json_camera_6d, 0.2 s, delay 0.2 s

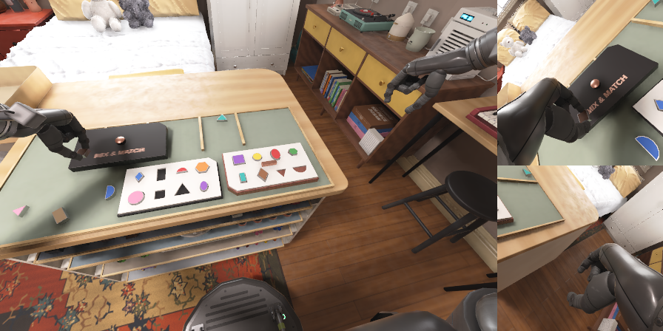R 388 -161 480, -3 61 79, -61 -64 46, 24, tips 15 20 124, 15 74 126, 6 43 74, -10 40 66, -22 39 60. L -390 -36 433, -4 60 80, 1 80 -60, 7, tips 15 -31 124, 15 -62 125, 7 -44 63, -10 -41 57, -21 -41 52. Base. Camera 417, 3 -60 -80
{"right": {"position": [0.388, -0.161, 0.480], "rotation": [-0.789, 0.471, -0.394, -0.613, -0.639, 0.464], "gripper": 0.024, "thumb": [0.015, 0.020, 0.124], "index": [0.015, 0.074, 0.126], "middle": [0.006, 0.043, 0.074], "ring": [-0.010, 0.040, 0.066], "little": [-0.022, 0.039, 0.060]}, "left": {"position": [-0.390, -0.036, 0.433], "rotation": [0.999, 0.019, 0.038, 0.008, 0.800, -0.600], "gripper": 0.007, "thumb": [0.015, -0.031, 0.124], "index": [0.015, -0.062, 0.125], "middle": [0.007, -0.044, 0.063], "ring": [-0.010, -0.041, 0.057], "little": [-0.021, -0.041, 0.052]}, "base": [0.000, 0.000, 0.000]}

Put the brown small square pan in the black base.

{"right": {"position": [0.388, -0.161, 0.480], "rotation": [-0.789, 0.471, -0.393, -0.613, -0.640, 0.464], "gripper": 0.024, "thumb": [0.015, 0.020, 0.124], "index": [0.015, 0.074, 0.126], "middle": [0.006, 0.043, 0.074], "ring": [-0.010, 0.040, 0.065], "little": [-0.021, 0.039, 0.059]}, "left": {"position": [-0.317, -0.010, 0.416], "rotation": [0.865, 0.416, -0.280, -0.500, 0.683, -0.532], "gripper": 0.000, "thumb": [0.016, -0.040, 0.122], "index": [0.016, -0.053, 0.123], "middle": [0.007, -0.044, 0.063], "ring": [-0.011, -0.042, 0.056], "little": [-0.021, -0.042, 0.051]}, "base": [0.000, 0.000, 0.000]}
